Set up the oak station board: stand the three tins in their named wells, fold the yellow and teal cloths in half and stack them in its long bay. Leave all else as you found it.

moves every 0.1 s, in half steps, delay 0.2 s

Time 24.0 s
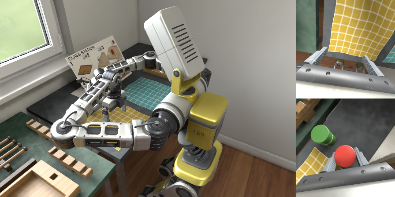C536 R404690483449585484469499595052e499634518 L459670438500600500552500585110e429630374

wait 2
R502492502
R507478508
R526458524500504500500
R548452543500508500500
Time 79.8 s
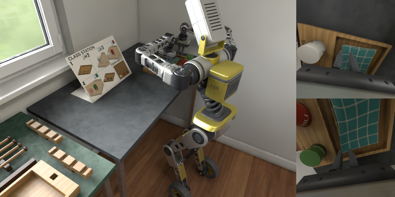C536 R559681643495600503415495552024e631632622 L527681590495600503414495551025e488631529

R560432488500500500524 L538432455498500500524e502452490
R568446488 L544446448e501444484
R562458489500500500506 L541458451500500500506e503448484
R543474491 L526474465
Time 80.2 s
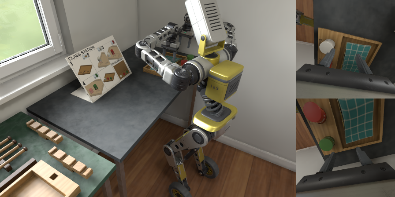C536 R566663641496600503415495552075e636627620 L532664584495600503414495551076e489621528

R524484495 L514484481
R511494498 L508492491
R504498501 L503496496
R502498500
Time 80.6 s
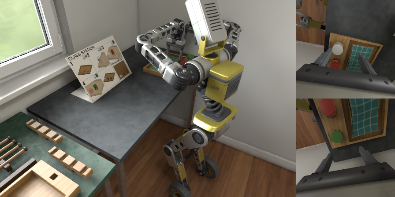C536 R576657639495600503415494552081e644627618 L538657576495600503414494551082e489614525

L500500500
R500500500
hold
hold
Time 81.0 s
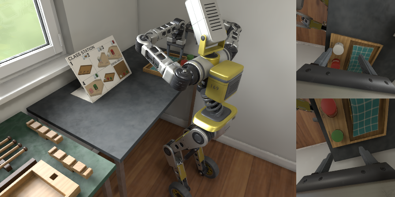C536 R577656639496600503415495552081e644627618 L539656575495600503414495551082e489613525

hold
hold
hold
hold
